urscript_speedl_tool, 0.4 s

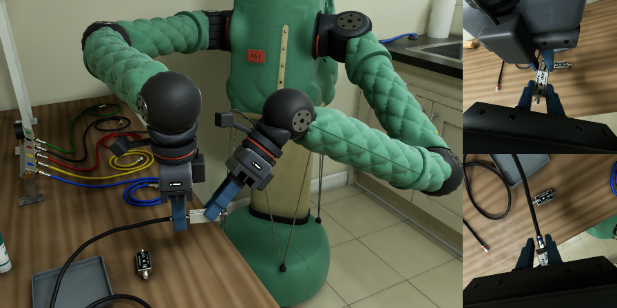R -92 398 557, -2 100 7, -13 -7 99, 22. L -39 393 569, -63 70 -34, -12 34 93, 24. Camera 534, -1 45 89, 100 1 0

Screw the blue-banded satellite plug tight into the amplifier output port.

speedl(in_tool([-0.003, 0.003, 0.002, 1.02, -0.01, 0.00]), a=5) # right
rq_move(203) # right
speedl(in_tool([-0.007, -0.025, 0.003, -1.51, 0.00, -1.38]), a=5) # left
rq_move(254) # left
